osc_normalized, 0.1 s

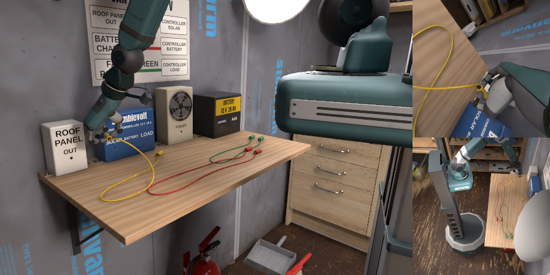R 617 65 100, 24 -50 -83, 50 80 -34, 2, tips 17 35 105, 19 58 108, 6 45 63. Base. Camera 32 614 322, 44 -85 -27, -89 -46 1

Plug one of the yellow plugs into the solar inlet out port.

[0.069, 0.123, 0.013, -0.036, 0.040, 0.104, 1.00, 0.000, 0.000, 0.000, 0.000, 0.000, 0.000, 0.000, 0.000, 0.000, 0.000, 0.000, 0.000]
